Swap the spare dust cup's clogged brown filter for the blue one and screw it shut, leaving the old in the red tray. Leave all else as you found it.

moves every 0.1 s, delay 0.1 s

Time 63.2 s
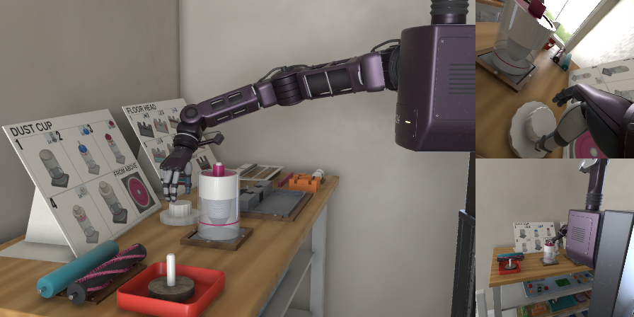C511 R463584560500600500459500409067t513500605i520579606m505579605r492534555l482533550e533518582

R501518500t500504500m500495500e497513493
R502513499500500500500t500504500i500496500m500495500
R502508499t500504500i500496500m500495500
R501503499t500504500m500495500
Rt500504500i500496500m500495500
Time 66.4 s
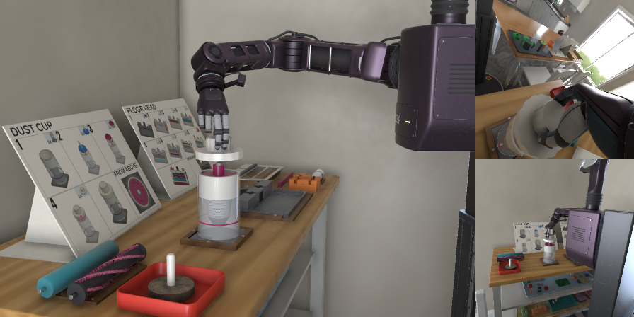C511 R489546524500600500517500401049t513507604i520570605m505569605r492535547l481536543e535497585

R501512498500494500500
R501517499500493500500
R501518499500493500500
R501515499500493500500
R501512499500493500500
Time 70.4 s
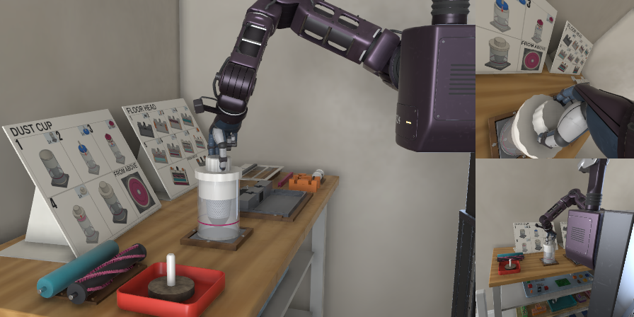C511 R489557525500600500473500596049t513507605i520569606m505569605r491536547l482536543e523471547

hold
hold
R501499498500499500500t501510500i499495500m500495500
R501498498500497500500t499500500i500499500m500499500e502494496
R501498498500495500500t500498500i500502500m500502500e503493497
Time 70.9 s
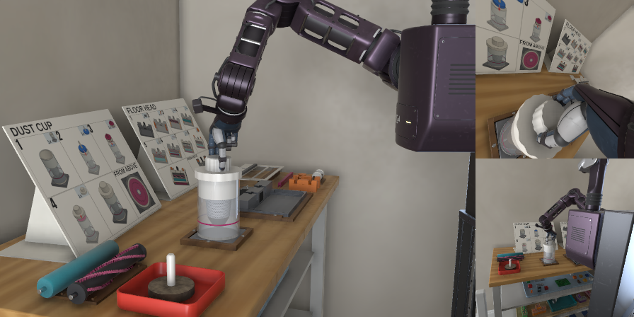C511 R489556525500600500473500596050t514507605i520570606m505569605r491536547l482536543e523470546

R501498498500490500500t500496500i500504500m500504500e503494501
R501499498500474500500t499495500i500507500m500507500r500500501l500499501
R501499499500458500500t499497500m500506500r500499504l501498504
R502500499500449500500t499499500i500503500r500499503l500499503e512501541
R502500499499447500500t499501500m500501500r500499505l500499505e514519561
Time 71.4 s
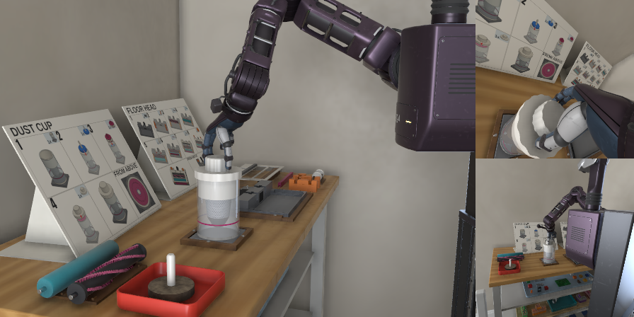C511 R489556524500600500435500576063t513501605i520577606m505576605r491535550l482534545e525466549

R501500499499447500500i500499500e518534573
R501500500499446500500r500499504l501499502e524545573
R501499499500447501500r500500502l500500501e529547566
R501499500500448501500r500500501l500500501e530542551
R500499500500450501500
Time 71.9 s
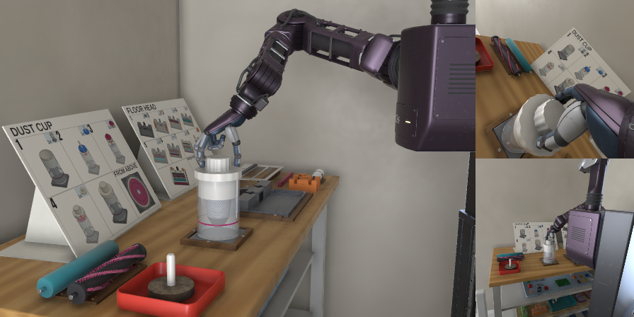C511 R489556524501600501400501492062t513502605i520576606m505577605r491534555l482533549e535482581

R500500500499451500500
R500500499499456500500
R499499499499462500500e505505506
R498499499499464500500e502520507
R499499500499461500500e498535506
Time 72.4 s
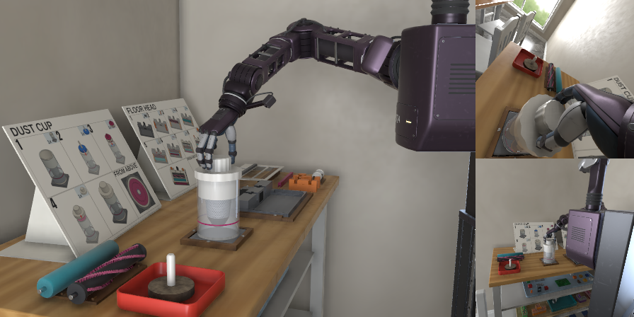C511 R489556524501600501435501424062t513502605i520576606m505577605r491534555l482533550e542487590

R500500500500457500500
R501500499500453500500
R501500497500449500500
R501499498499447500500e474510475
R501500499499446500500e472501469
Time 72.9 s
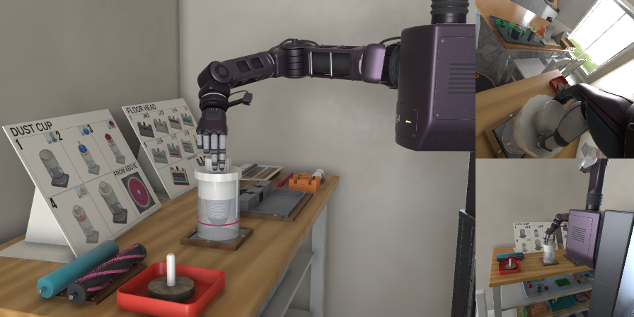C511 R489556524500600501509501400062t513502605i520576606m505577605r491534555l482533550e537501588

R501499499500455500500e476494470
R501499498500476501500
hold
R501499500501499500500
hold
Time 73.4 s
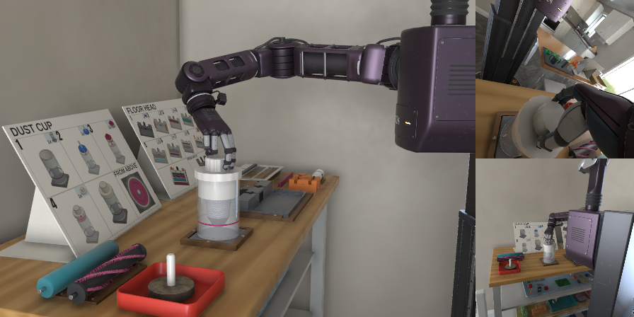C511 R489556524500600499556499417062t513502605i520576606m505577605r491534555l482533550e528500577

hold
Rt500504500i500497500m500495500
hold
Rt500504500i500497500m500495500
Rt500504500i500496500m500495500
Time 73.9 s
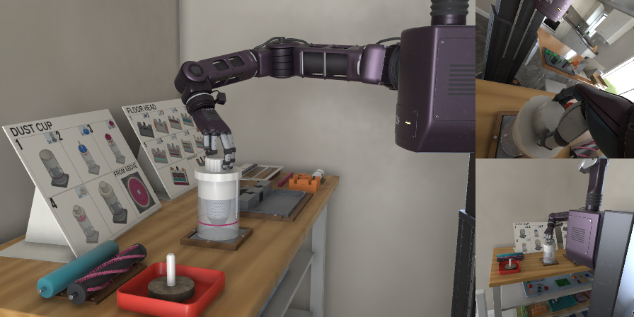C511 R489556524500600500556500417055t513506605i520573606m505572605r491534555l482533550e528500577

Rt500504500m500498500
Rt500499500i500496500m500501500
Rt500500499i500501500m500499500
Rt500509500i499497500m500495500l501500499
Rt501519498i499492499m500490498r500500497l501500498
Rt501525497i499488499m500487498
R502500499500501500500l501500498
R501500499500508500500t501525495i499487498m500486497r500500498l500500498
R501500499501518500500r500500498
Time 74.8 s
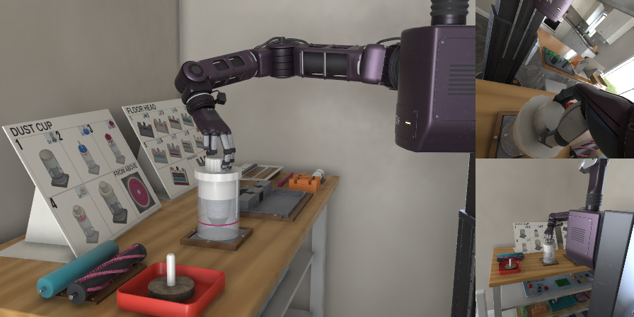C511 R489556524500600500555500417049t513508605i520570605m505570605r491534552l482533548e528500577

R501500499501534501500r500500498l500500498e518495522
R501500499500548501500
R501500500500555501500t503525496m499486497r500500498l500501498e529485528
R501500500500556500500
R501500499500550500500e518474511
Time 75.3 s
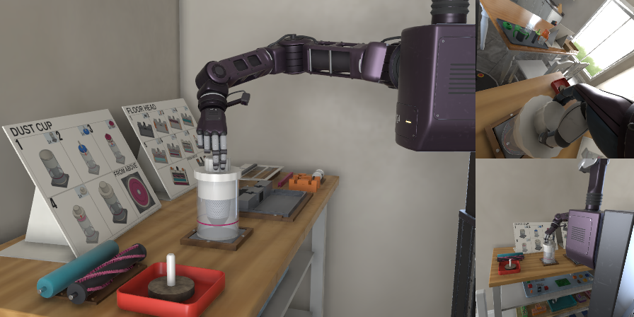C511 R489556524500600501496501400049t512508604i520569605m506570605r492534550l482534545e537497587

R501500499499542500500i499488499r500501498l500501499
R502501499499537500500e507482501
R503501499500536500500e504500503
R502501499501539500500e502518507
R501501500501543500500
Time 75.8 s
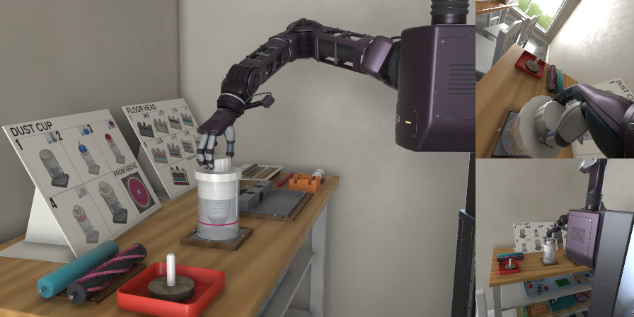C511 R489556524501600500429501430049t512509604i520569605m505570605r492535547l482535543e543488590

R500501500500549500500
R500501499500555500500r500501499
R501501499501559500500e469491468
R501501499501559500500e465473451
R502501499502559500500e467456438
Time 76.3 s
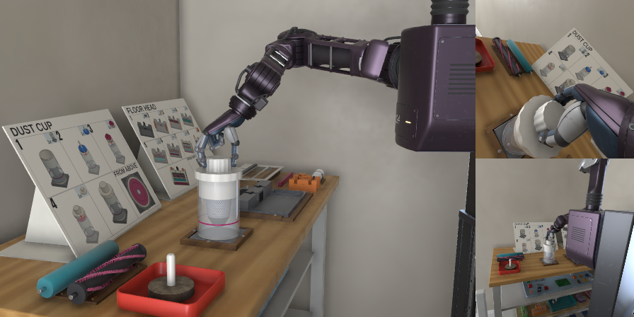C511 R489557524501600498400501510049t513509604i521569605m505570605r492536547l482535543e534492584

R502501500502560500500e474452430
R502500500502560499500e482460430
R502500500501559499500e488474438
R502500500501543500500e493486457
R502500499501521500500
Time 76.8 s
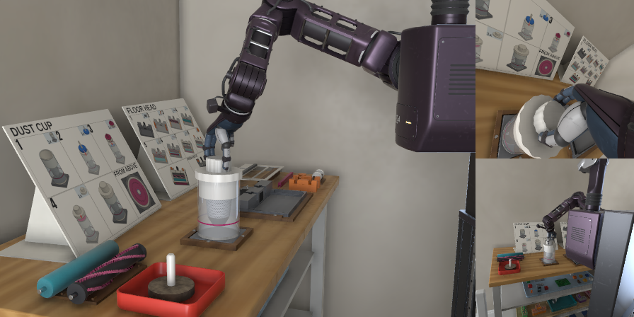C511 R489557524500600499457501590049t513508604i521569605m505570605r492536547l482535543e523473552

hold
hold
R503500499500499500500t501523497i498489499m500488498
R503500499500497500500t500510499i499495500m500494499e502495497
R503500500500494500500t500499500i500501500m500501500e503492495
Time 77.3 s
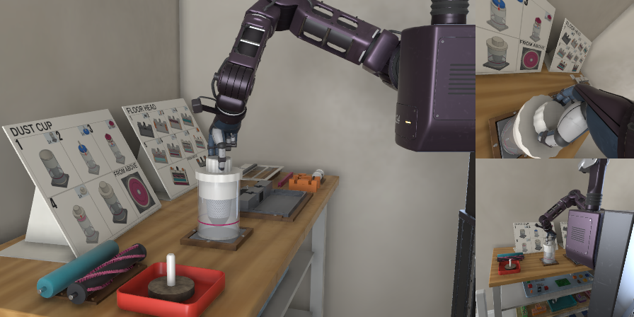C511 R489557524500600499474501597049t514508605i520569605m505570605r492536547l482535543e522472547

R502500499500489499500t500498500i500503500m500503500
R501500500500474500500t499496500i500505500m500505500e507491508
R501500500500458500500t498494500i500507500m500507500r500499502l500500501e510493523
R502499500500448500500t499496500i500504500m500504500r500498505l501498503e512501539
R501499499500446500500m500501500r500499504l500499503e514518558
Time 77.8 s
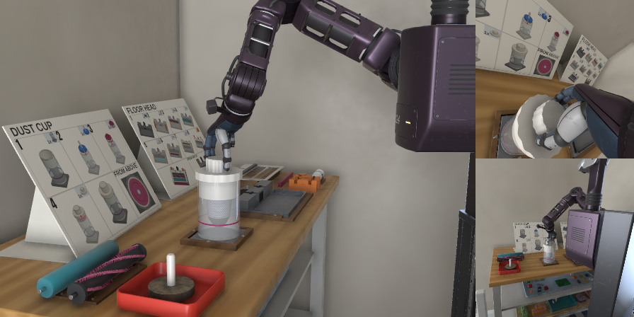C511 R489557525501600499442501582060t514503605i520575605m505575605r492535547l481535543e525468550

R500500499500447500500t499501500l501498503e517534568
R500500499499447501500r500500502l501498503e524544571
R500499500499447501500l501499502e530547565
R500499500500447501500r500500502e530541550
R500499500500449501500r500500502l500500501e527529536
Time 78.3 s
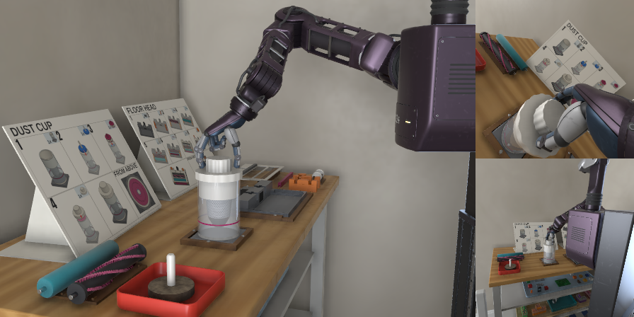C511 R489557524501600500400501501062t513502605i520577605m505577605r492534552l482532548e535483581

R500499499499450500500l500500501
R500500499499455500500r500500502
R498499499499459501500l500501501e504502504
R498499499499462500500e500517504
R499499499499460500500
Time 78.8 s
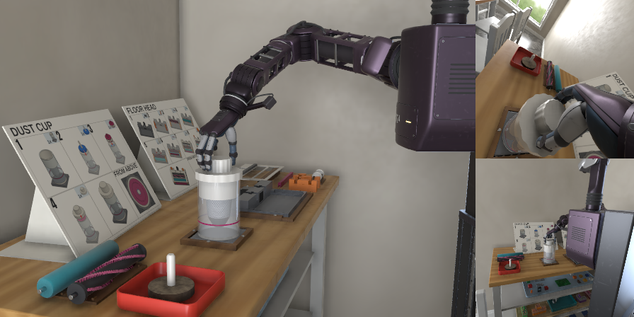C511 R489557525501600501432501427062t512502605i520577605m505576605r492534555l482532550e543489591

R500499499499456500500
R500499498500453501500
R501500497500449500500
R501500497500447500500e472513473
R501500498500446500500e472503468
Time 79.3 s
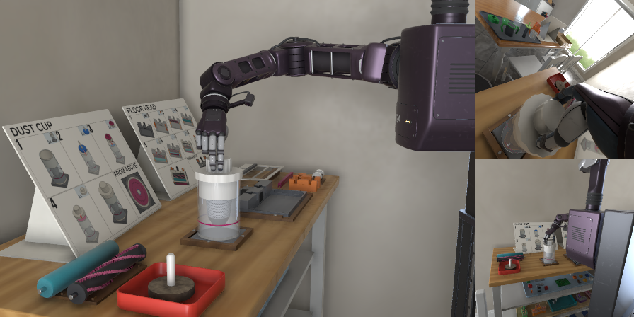C511 R489557525500600501503501400062t512502605i520577605m505576605r492534555l482533550e536500587

R501499498500459500500e478495472
R501499499500479500500
hold
hold
hold
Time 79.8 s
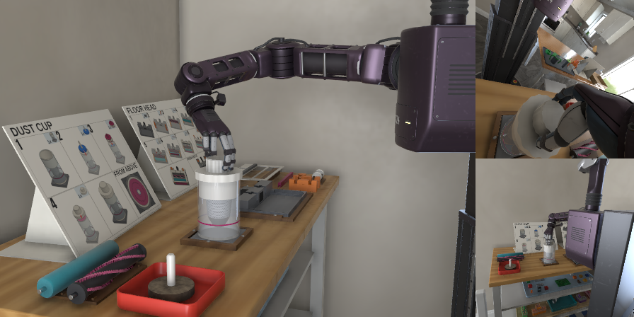C511 R489557524500600500556499417062t512502605i520577605m505576605r492534555l482533550e528501577

Rt500505500i500495500m500495500
hold
Ri500495500m500495500
Rt500504500i500495500m500495500
Rt500504500i500495500m500499500
Rt500507500i499497500m500497500
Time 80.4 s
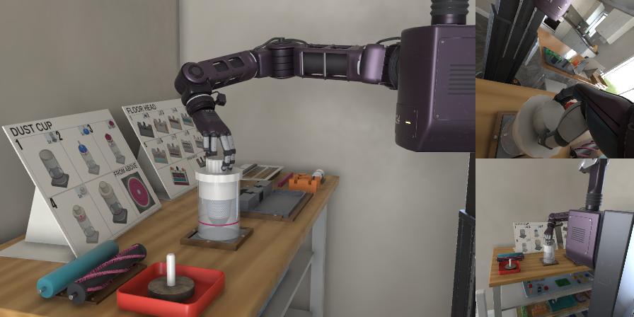C511 R489557524500600500556500417052t513507605i521571605m505571605r492534555l482533550e527500577

Rt501521497i499491499m500490498r500500498l500500498
Rt503534493i498484498m500483496
R501499499500502500500t503535491i498482497m499482495r500500497l501500498
R500499499500510500500t503536490i498480497m499480495l501500498
R500500499501521501500r500500498
R501500500501537501500r500500498l500500498e520494524
R501500500500550500500i498480497r500500498l500500498
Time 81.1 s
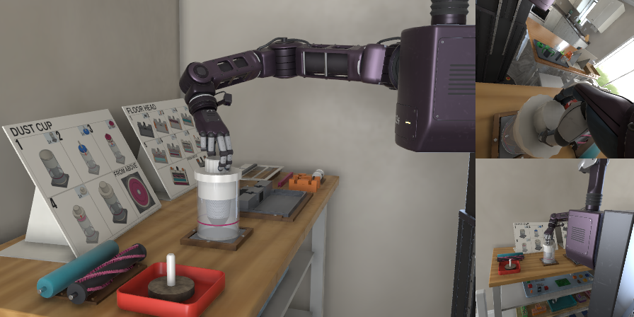C511 R488557524500600501538501407048t513509605i520570605m505570605r492534552l483533547e529500579

R501500500500556500500e528485527
R501500500500555500500r500500498l500500498
R501500500500548501500e517471509
R501500500499541501500e510475502
R502500500500537500500r500501499l500501499e507489503
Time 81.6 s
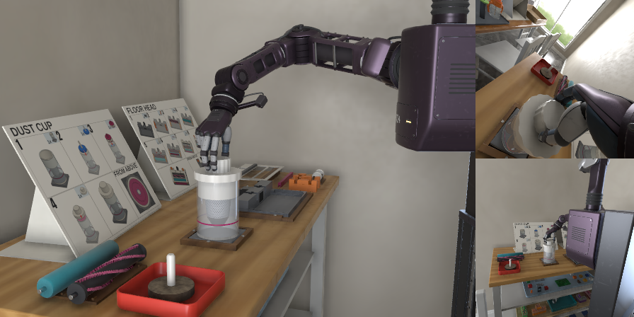C511 R488557525500600501451501413048t513510605i520570605m505570605r492534549l482533544e541491590

R502500499500538499500e503507504
R502501499500541499500e500520505
R501500500500544500500r499501499l500501499
R501500500500551501500
R501500499501556500500e474500476
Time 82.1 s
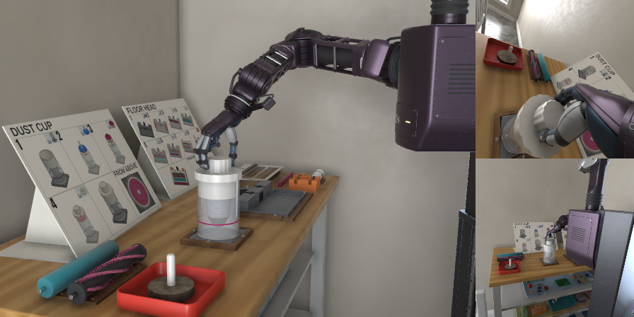C511 R489557525501600500406501466048t512510605i520570605m505570605r492535548l482535543e542493591

R501501498501558500500e467482462
R502501498501556500500e467467452
R502500500501547500500e474466452
R502500501501535499500e483473460
R503500501501520499500
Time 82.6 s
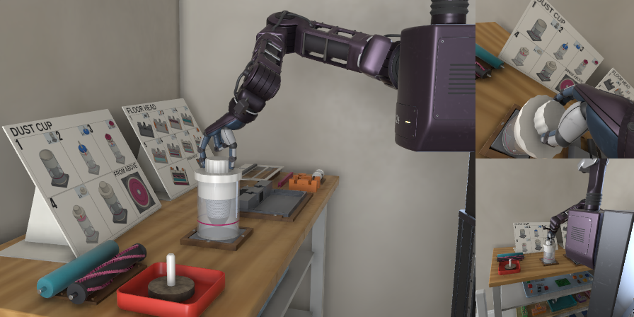C511 R489557524500600499415501552048t508510604i521569605m505571605r491535547l482535543e528484573

R503500501t510536490m500479495r500501499
hold
Rt512536490
hold
R502500499501507499500t513536489m498479494e497494490
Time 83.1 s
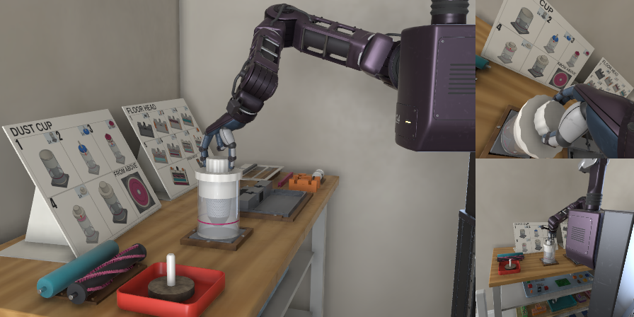C511 R489557525500600499421501561048t507510604i522569605m507571605r491536547l482535542e526481568

R502500499501517499500e494487479
R502500499500518500500e495488479
Rt512537489i496480496
hold
R503500500500502499500t517536489i495480496
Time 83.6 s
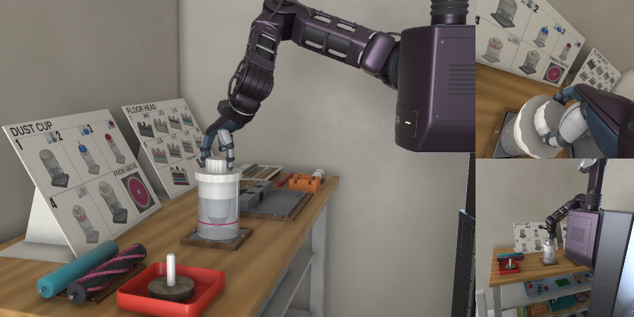C511 R489557524500600499432500574047t506510604i523569605m506571605r491536547l482535542e525477561

hold
R502500499
Rt513527495i496486498m499485497
R502500499500500499500t504508500i498496500m500495500e500497498
R503499499500498499500t499499500i500501500m500501500e501494497
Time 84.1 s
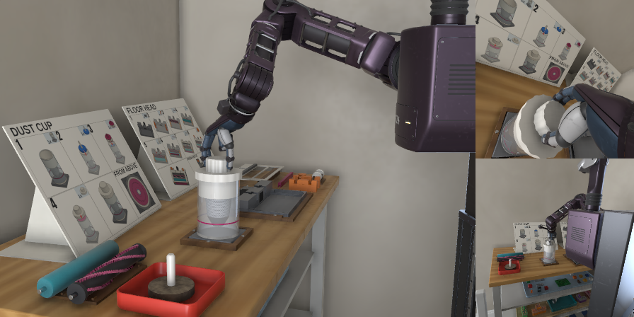C511 R489557525500600499432501574048t507510604i523569605m506571605r491536547l482535542e525477561

R503499499501496500500t500497500i500503500m500503500e502492497
R502499499501496500500t500495499i500505500m500505500e502493498
R501498499500496500500t503482498i499517499m500518499r500500501l500500502e503494501
R501494499500496500500t504485500i498517499m499515500r500498505l501498503
R501483499500496500500t504492501i497508500m499506500r500499504l501498505e509486503
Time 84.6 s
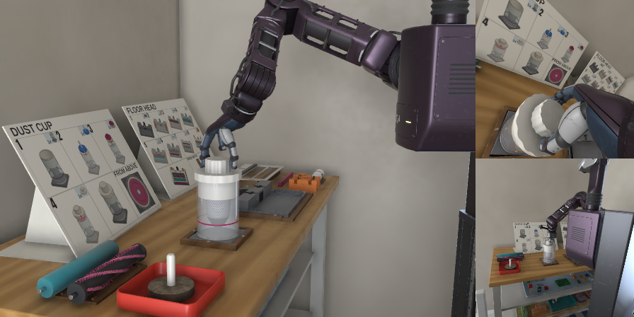C511 R489557525500600499427501569074t508497603i523583605m506584606r491536547l482535543e525473560

R502472499500495500500t503499501r500499505l500499503e515474500
R505464499500490500500m500498500r500499504e521471506
R510461498500484500500r500499504l500500501e526474516
R514461499500481500500t501500500r500500502l500500501
R516462499500481500500r500500501l500500501e529488528
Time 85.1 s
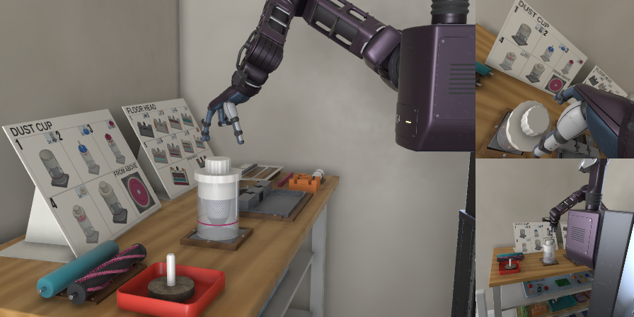C511 R491541525500600499416500555081t512493604i520586605m505586605r492534555l482533547e534462563

R516464498500481500500l500500501
R514469498500484500500l501500501
R509482498500490500500l501500501
R504493499l501500501
Rl500500501
